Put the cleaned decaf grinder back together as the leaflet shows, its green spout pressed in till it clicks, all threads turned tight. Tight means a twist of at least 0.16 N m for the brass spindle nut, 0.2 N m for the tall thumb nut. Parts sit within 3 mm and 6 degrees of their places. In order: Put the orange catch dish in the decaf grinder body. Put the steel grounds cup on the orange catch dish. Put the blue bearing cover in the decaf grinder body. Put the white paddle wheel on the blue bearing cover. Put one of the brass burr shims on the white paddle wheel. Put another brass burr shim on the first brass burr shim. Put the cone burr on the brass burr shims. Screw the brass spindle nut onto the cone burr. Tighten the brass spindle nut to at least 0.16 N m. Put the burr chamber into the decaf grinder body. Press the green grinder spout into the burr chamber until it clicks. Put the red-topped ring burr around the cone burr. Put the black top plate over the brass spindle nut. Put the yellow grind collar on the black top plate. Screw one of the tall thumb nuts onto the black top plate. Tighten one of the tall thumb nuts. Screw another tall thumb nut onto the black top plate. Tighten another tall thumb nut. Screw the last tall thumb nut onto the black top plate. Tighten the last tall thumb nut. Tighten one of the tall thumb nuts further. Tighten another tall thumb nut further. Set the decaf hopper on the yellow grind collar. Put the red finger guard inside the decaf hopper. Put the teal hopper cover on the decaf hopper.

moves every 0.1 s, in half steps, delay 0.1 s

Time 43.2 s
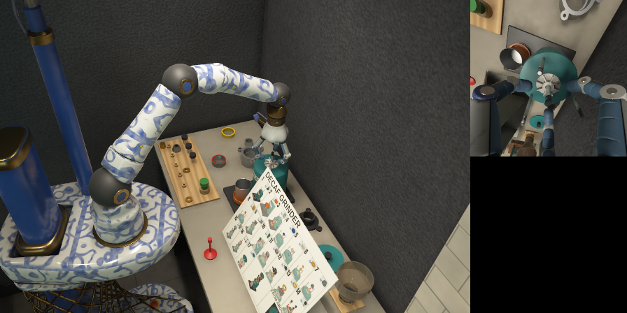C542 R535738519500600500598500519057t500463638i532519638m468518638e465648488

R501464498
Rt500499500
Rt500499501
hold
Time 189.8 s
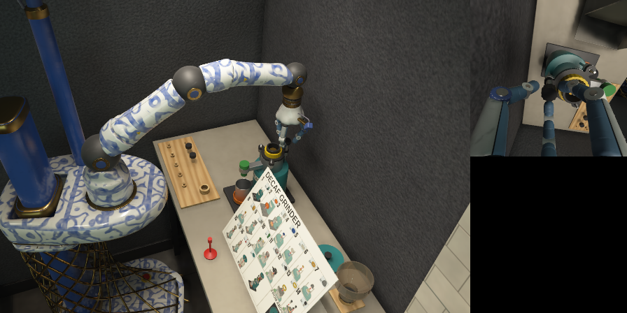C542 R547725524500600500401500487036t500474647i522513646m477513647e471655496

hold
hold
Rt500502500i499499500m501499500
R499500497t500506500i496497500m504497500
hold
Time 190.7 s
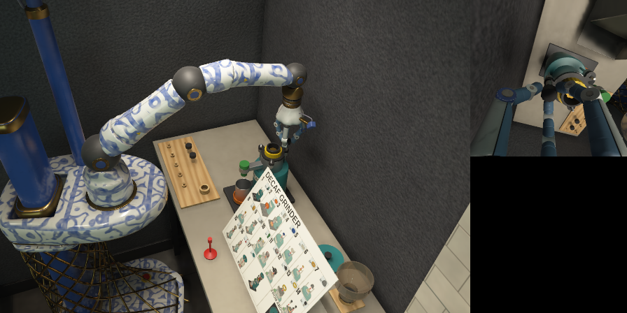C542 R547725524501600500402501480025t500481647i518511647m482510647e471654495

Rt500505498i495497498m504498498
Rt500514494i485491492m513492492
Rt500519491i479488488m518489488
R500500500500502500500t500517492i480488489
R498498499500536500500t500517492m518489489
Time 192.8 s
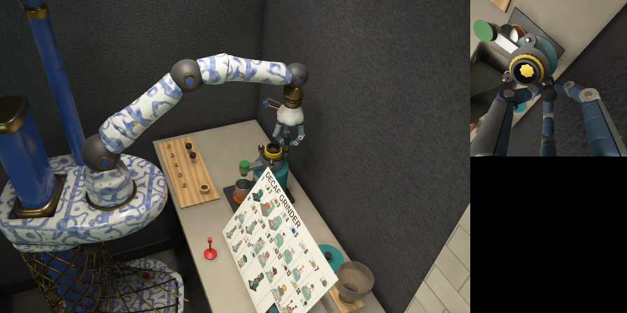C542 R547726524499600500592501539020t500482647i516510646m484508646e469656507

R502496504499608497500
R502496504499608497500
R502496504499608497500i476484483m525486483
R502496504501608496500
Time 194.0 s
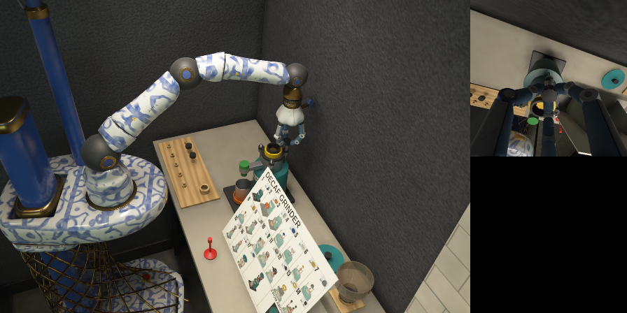C542 R547726524500600501516501401020t500483646i516510646m484509646e467659514

Ri476482483m526486482
hold
hold
R500500500500500500500
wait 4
R502496501500494500500t500512494i486490492m515492492
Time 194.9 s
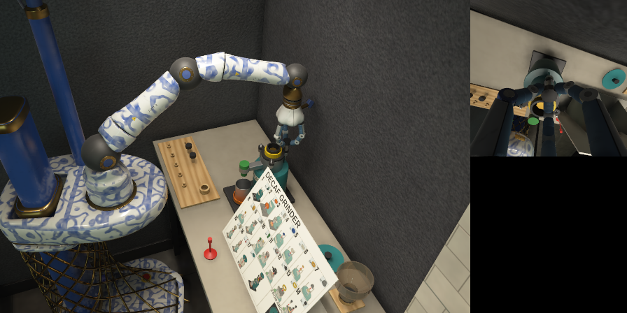C542 R547726524500600501515501401020t500483646i516510646m484509646e467659514

R503494502498486499500t500501500i498499500m502499500
R503494502498474499500t500499500i501500500m499500500
R502496501500460500500t500499500i502500500m500501500
R500498500500434500500t500498499i502500499m500501498
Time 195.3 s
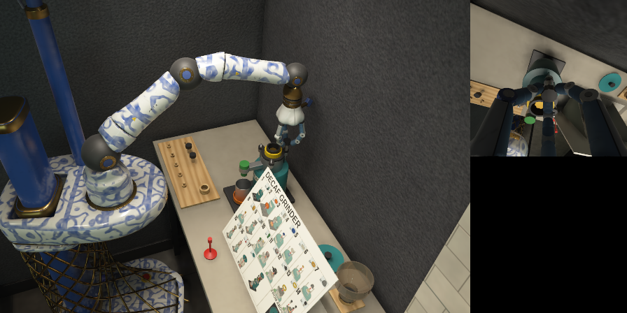C542 R547726524500600500525500403024t500482647i517512647m481509647e467659514

R501498498499408502500t500497500i502501500m501502499
R500500500499396502500t500493500i505502500m497504499
R500500500499394502500i504502500
R498500499499392502500t500496500i503501500m496503500
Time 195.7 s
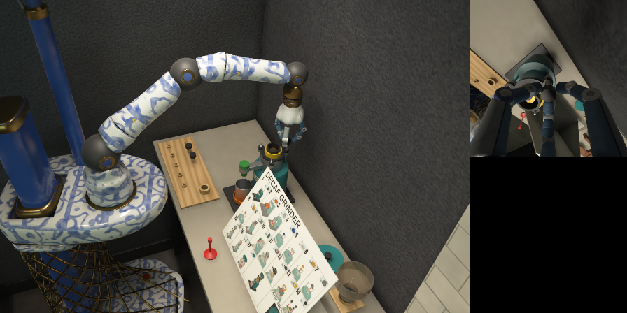C542 R547725524500600500576500434029t500478647i519512646m480511647e468657511

R500498500501392503500m499501500
R501500498501392503500
R501500498499392502500m501499500
R498500499500394500500
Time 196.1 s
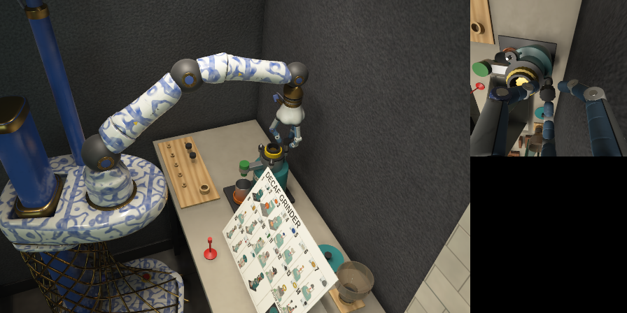C542 R547725524499600500600501507036t500474647i522513646m477514646e468656508

R498500499499394502500e501496491
R500498500499392502500
R501498503499392502500
R500498500499392502500
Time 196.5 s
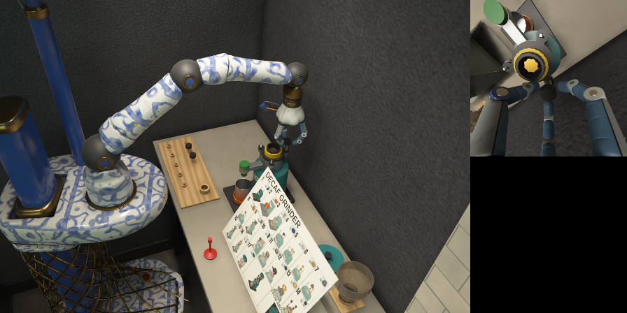C542 R547725524500600499573501569035t500474647i522513646m478513646e469655505

R498500499501392503500
R499500497501394503500
R501500498500394500500
R500500500500392500500
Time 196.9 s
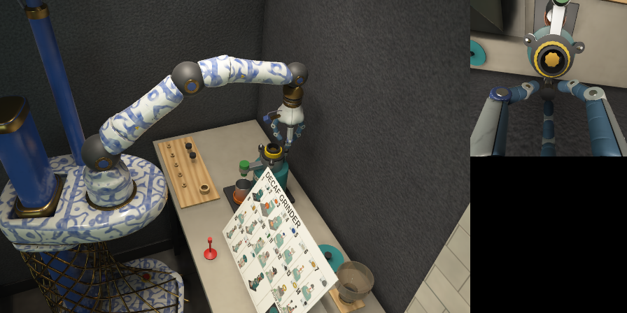C542 R547725524500600500493500600035t500474647i522513646m478513646e470655501

R497500501499392502500
R498500499499394502500
R500500500500394500500
R500498500500394500500e502498489
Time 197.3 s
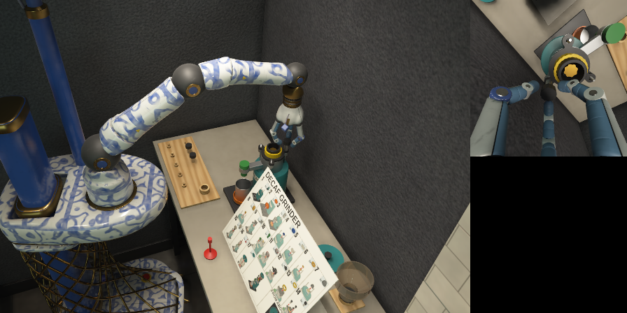C542 R547725524500600500424500565035t500474647i522513646m478513646e471654498

R500498500499400502500
R500500500499436502500
R501500498500476500500
hold
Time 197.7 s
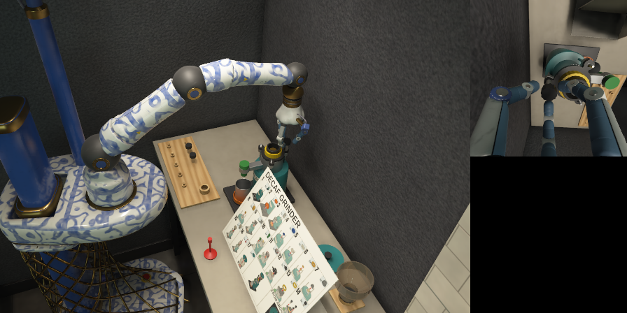C542 R547725524500600500400500505035t500474647i522513646m478513646e472655496

hold
R500500500500500500500t500503500i498499500m502499500
R499500502t500505500i496498500m504498500
Rt500505500
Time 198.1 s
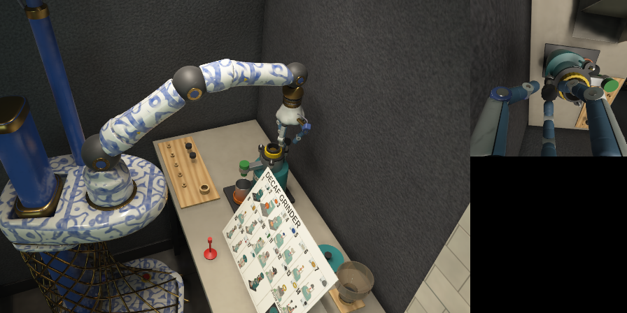C542 R547725524500600500400500503033t500476647i521512646m478512646e471655495

Rt500505500i496498500m504498500
Rt500505500i496498500m504498500
Rt500505500i501500500m504498500
Rt500500499i501500500m504498500
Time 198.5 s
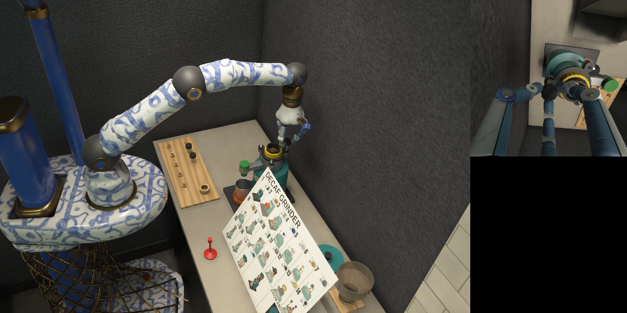C542 R547725524501600500400501503024t500481647i518511647m483510647e471655496

Rt500505498i494496498m505497498
Rt500513494i483490492m514492492
Rt500517492i479488488m518489489
R500500500500508500500
R500498500500546500500i481488489
R500498500501586498500
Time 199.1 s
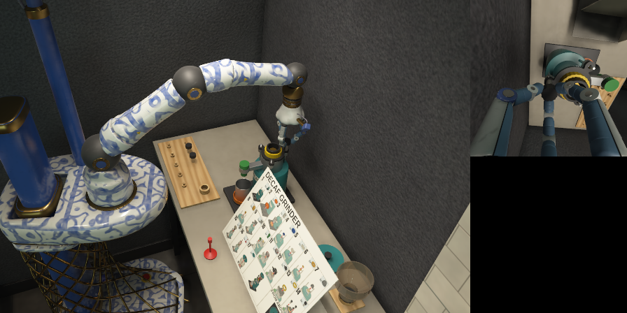C542 R547725524500600500400500506021t500482646i517510646m485509646e471655496

R500498500501606498500t500516492i480488489m518489489
R500498500501612498500t500518490i477487486m520487486
R499498502500614500500t500521489i475486484m523486484
R499498502500612500500i474485483
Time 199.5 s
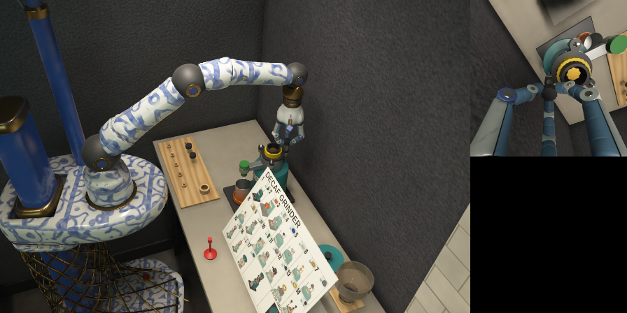C542 R547725524500600500428500569021t500482646i517510646m485509646e471654498

R499498502501612498500m523486484
R499498502501612498500
R499498502501612498500
R499498502501612498500e493502524
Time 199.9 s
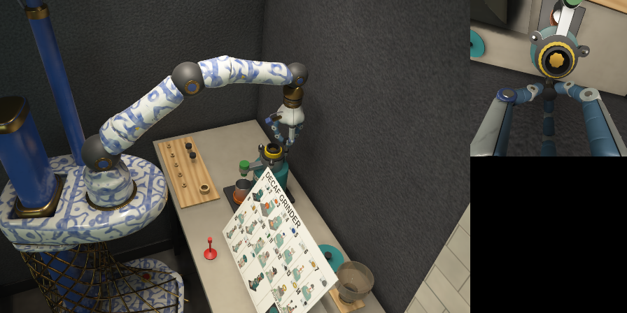C542 R547725524500600500501500600020t500482646i517510646m485509646e470655501

R498498503501612498500
R499498504501612498500
R499498504501612498500
R501498503499612497500
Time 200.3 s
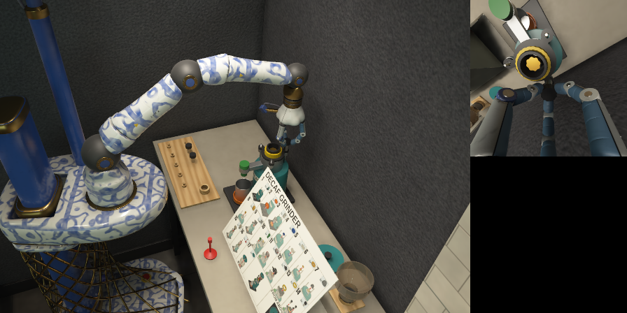C542 R547726524499600500566500575020t500482646i516510646m485509646e469656506

R501498503499612497500
R501498503501612498500
R502498504501612498500
R502498504501612498500
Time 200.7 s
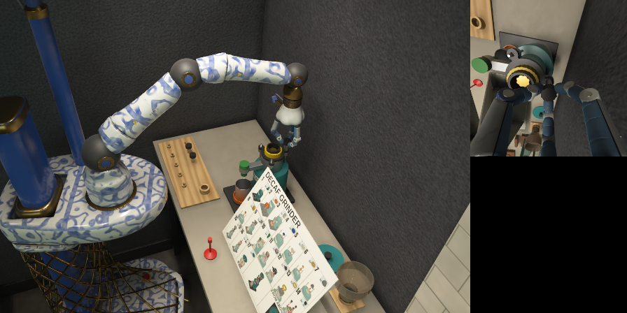C542 R547726524499600500600501502020t500482646i516510646m485509646e468656509

R502498504499612497500
R502498504499612497500t500522488i477484484m525486483
R502498504499612497500
R502498504501604496500
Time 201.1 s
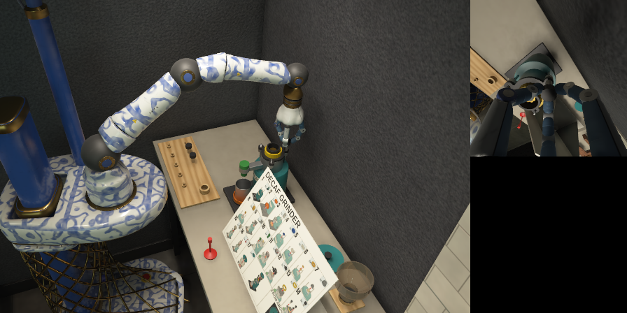C542 R547726524499600500562501422020t500482646i515511646m484509646e468658512

R503498502499566497500
R502496501501526498500
hold
hold
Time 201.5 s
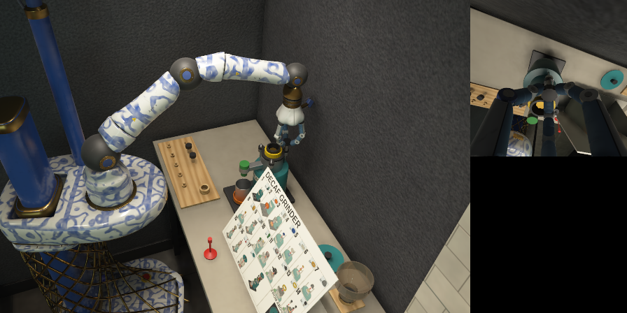C542 R547726524500600500517501401020t500483646i516511646m484509646e467658514

Rt500516492i482486489m520488488
R503494502t500505498i494495497m507496497
R503492502t500499500i501500500m499500500
R502486501t500499500i501500500m499500500
R499470502t500498499i502500499m500500499
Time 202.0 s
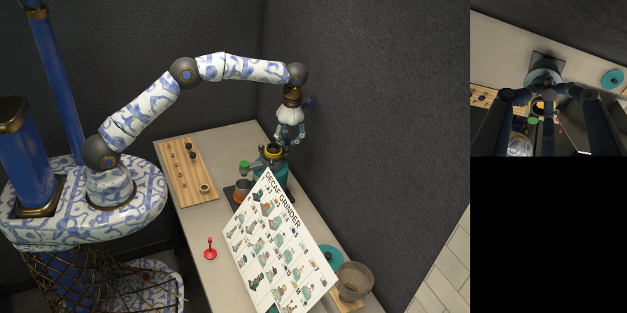C542 R547725524500600501516501401023t500482646i516512647m482510647e467658514

R493456503500496500500t500497500i502501500m500500499
R471456515499486502500t500493500i505503500m496502499e472476510
R444464530499474502500t500492500i506503500m494503500
R421486544500456500500t500494500i505502500m495503500
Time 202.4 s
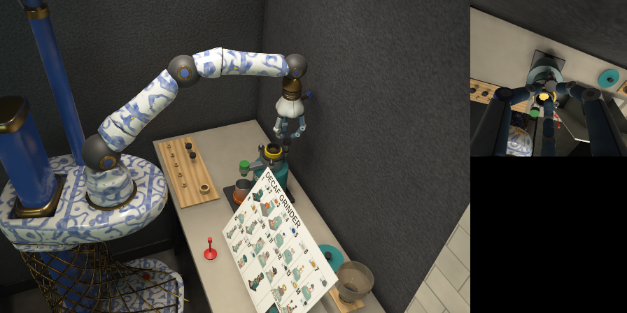C542 R545718525500600501521501402028t500479646i519512646m481511646e464655514

R409508548500442500500
R405524550499436502500
R407530551499434502500
R409536550499432502500
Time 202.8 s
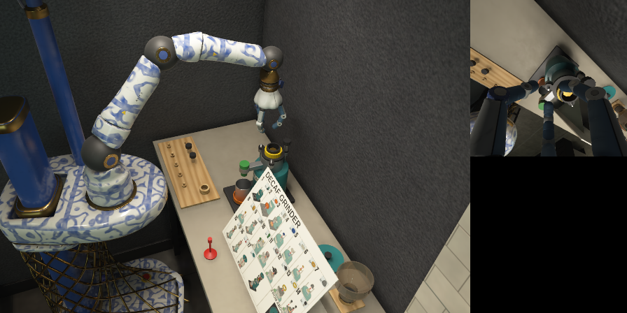C542 R529718534501600501551500414038t500473646i523514646m476514646e449643517

R410540549499430502500
R410544549499430502500
R413546548499432502500
R413548548501432503500
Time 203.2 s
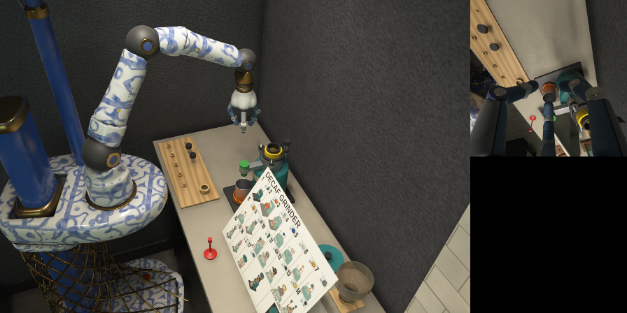C542 R507727546500600500589500455039t500473646i524514646m476514646e437636516

R414550547501432503500
R414552547499432502500
R414556547499432502500
R417558546502434501500
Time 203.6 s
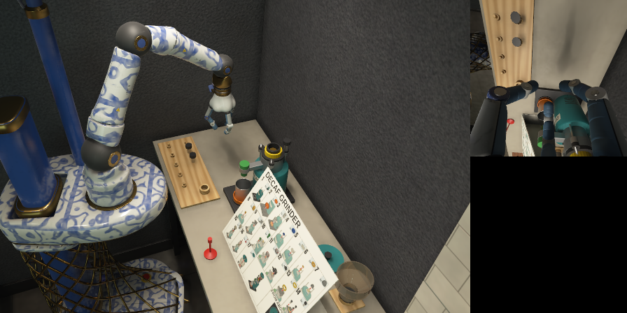C542 R489738556500600500600500504039t500473646i524514646m476514646e432634517

R418558544502432501500
R421560544500432500500e489514528
R421564544499432502500e490518534
R426566540499438502500
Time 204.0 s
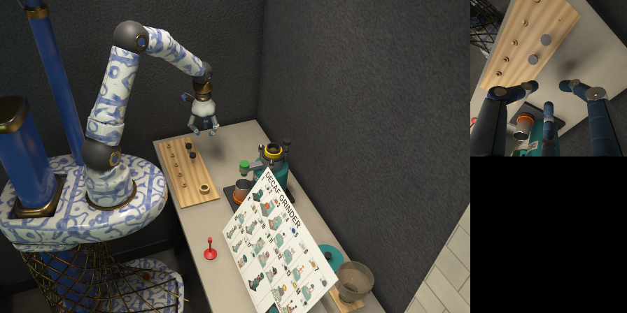C542 R471751565500600500586500551039t500473646i524514646m476514646e429635521

R435566534502446501500
R452558526502460501500
R470546516502476501500
R488526507502490501500
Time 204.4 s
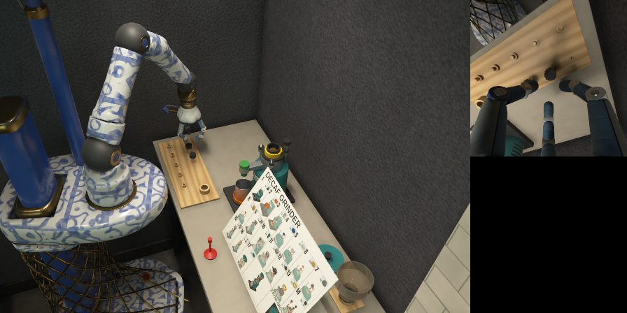C542 R458764572500600499559500581039t500473646i524514646m476514646e429640529

R497508501
R500500500500500500500
hold
hold
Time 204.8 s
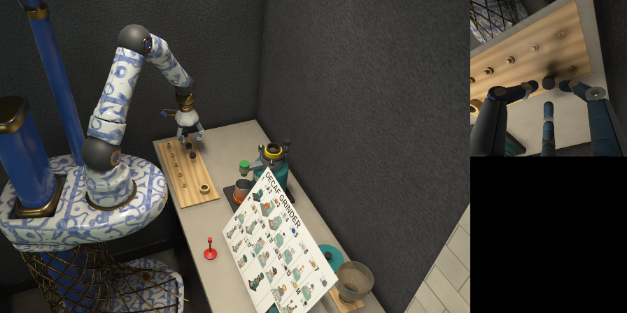C542 R456768573500600500555500583039t500473646i524514646m476514646e429642530

R501510498
R499522497
R498528499
R500526500
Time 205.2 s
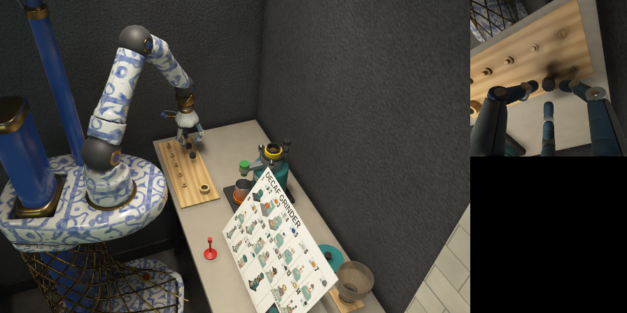C542 R456769573500600500555500583039t500473646i524514646m476514646e430643532

R500522500
R500518500
R500510500
hold
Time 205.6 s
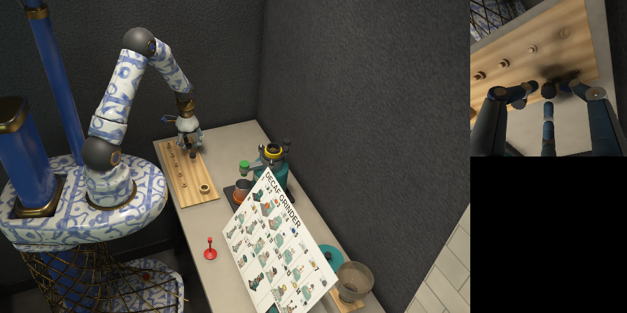C542 R456775573500600499556501583039t500473646i524514646m476514646e432646534

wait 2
Rt500504500i497497500m504498500
hold
Ri496497500
Rt500504500i496498500m504498500
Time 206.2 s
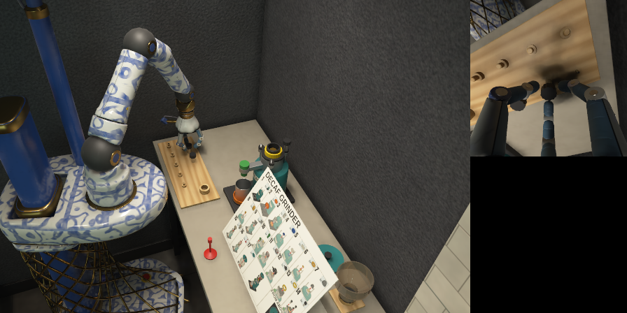C542 R456775573500600500556500583034t500475646i522513646m478513646e432646534

Rt500504500i496498500m504498500
Ri496498500
Rt500504500i496498500m504498500
Rt500499500i501500500m504498500
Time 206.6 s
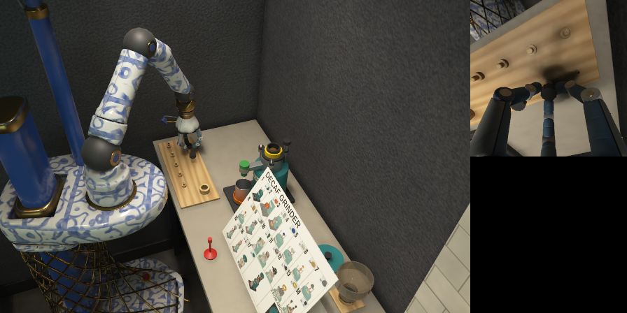C542 R456775573500600500556500583025t500479646i518511647m482510646e432646534

Ri501500500m501499500
Rt500505498i493496497m505497497
Rt500510496i487493494m510494494
Rt500509497i488494495m509495495
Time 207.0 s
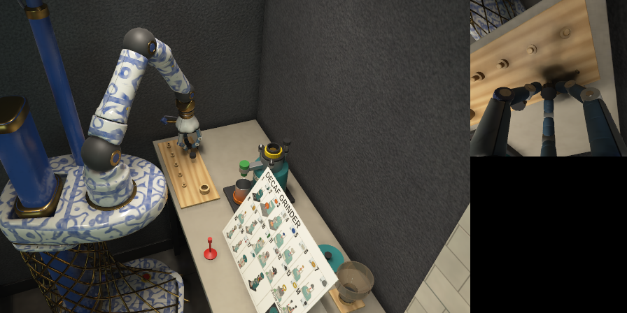C542 R456775573500600500556500583024t500479646i519510647m484509646e432646534

R500488500t500509497i488493494m510494495
R500466500
R508442496500494500500
R522426485500486500500
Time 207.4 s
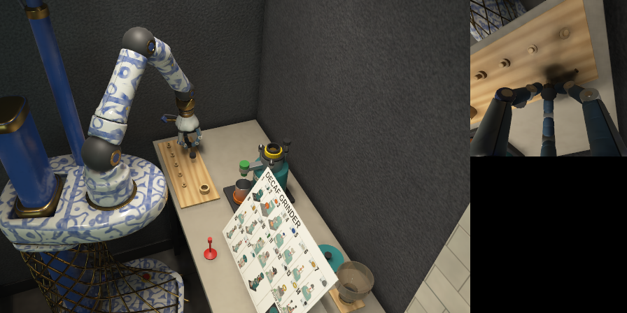C542 R456772573500600500556500583022t500481646i517510646m485509646e431645533

R539418473500468500500t500509496i488492494m511494495
R556416463499446502500t500510496i486491493m513493494
R566418457497430501500t500511495i485490492m514493493
R571422454498420499500t500512494i484490491m515492492
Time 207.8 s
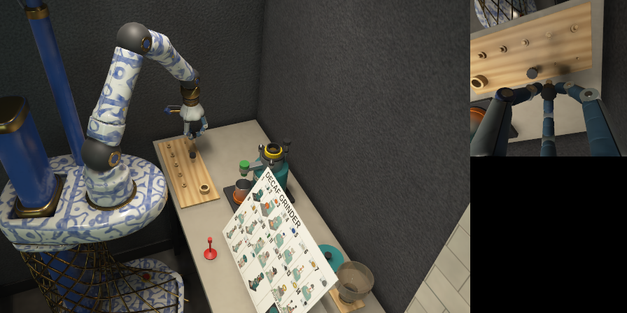C542 R464756568500600500534500594022t500481646i517510646m485509646e432636521

R572426452500416500500e514478447
R573428450499416502500
R575432451497416501500
R576434450498414499500
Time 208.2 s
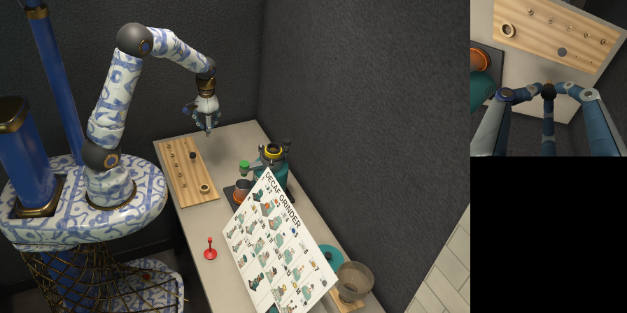C542 R477742559500600500483500599021t500481646i517510646m485509646e435631508

R577436448498414499500
R577438448497414501500
R580440447497414501500
R583444447500414500500
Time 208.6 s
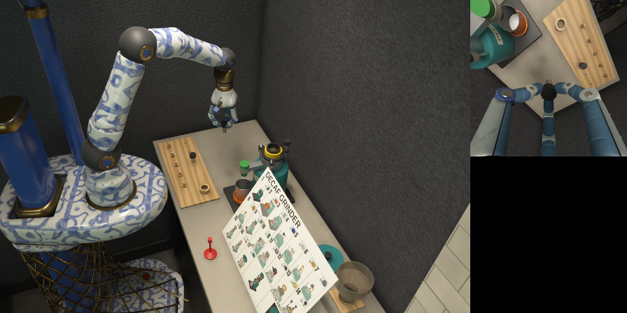C542 R495726548500600500423500564021t500481646i517510646m485509646e439630500

R585450443500414500500
R586458442500416500500
R583474442498420499500
R577496448498430499500
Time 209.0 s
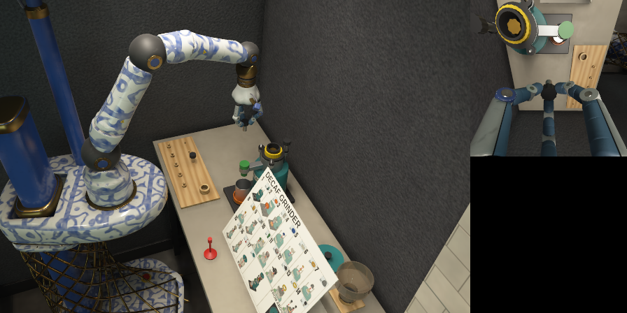C542 R513715536500600500400500508021t500481646i517510646m485509646e447632494

R557518461500448500500
R530536479500470500500
R510536492
R503520499499496497500t500510496i486491493m513494494
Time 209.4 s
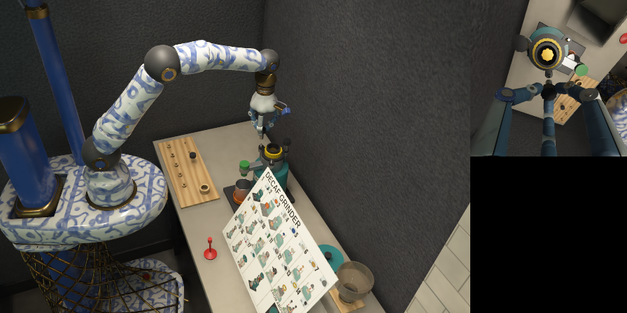C542 R525718528500600500405500469021t500481646i517510646m485509646e456637491

Rt500508496i489493494m510496495
R499498502500500500500
hold
hold
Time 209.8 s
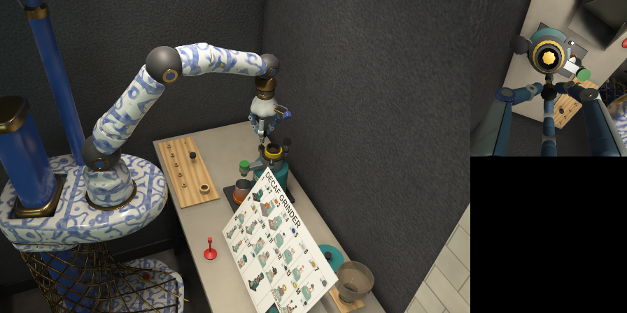C542 R526720528500600500405500468022t500481646i517510646m485509646e456638491

R498502499
R497506501
R497508501
R500510500
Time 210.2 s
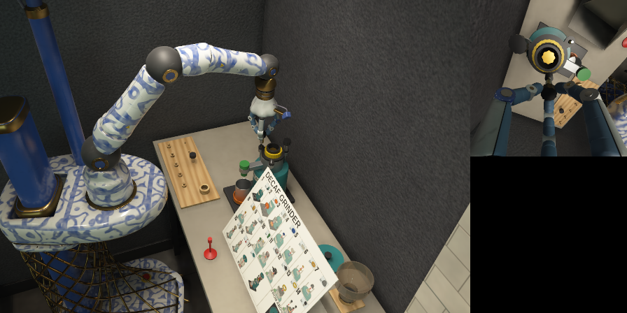C542 R525721528500600500405500468022t500481646i517510646m485509646e456638491

R500512500
R500512500
R500510500
R500510500
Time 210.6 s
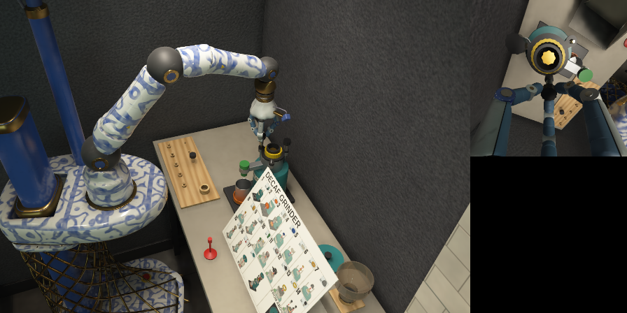C542 R525723528500600500405500468022t500481646i517510646m485509646e457638491

R500508500
hold
Ri486492493m510494495
Rt500509496i485491492m512493494
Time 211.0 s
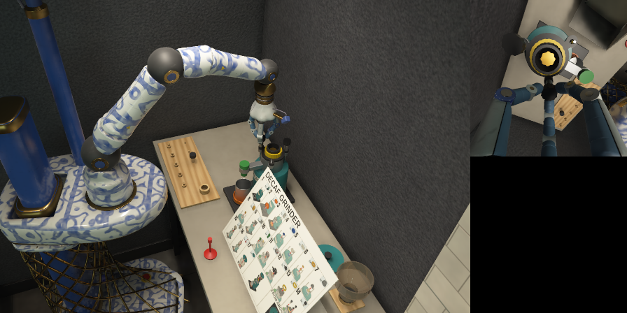C542 R525725528500600500405500468022t500481645i517510646m485510646e457639491

Rt500511495i483490491m513493493
R501500503500508500500t500516492i477486486m520489488
R502500501500522500500t500519490i473485483m523487485
R502500501501546498500e493498514
R502500501501576498500i472485482m523486485
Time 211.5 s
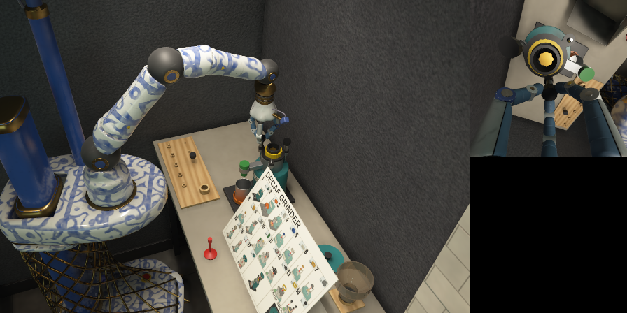C542 R525725528500600500402500479020t500482645i517510646m486510645e457639491

R502500501501598498500
R502500501500608500500
R500500500500610500500
R500500500501610498500
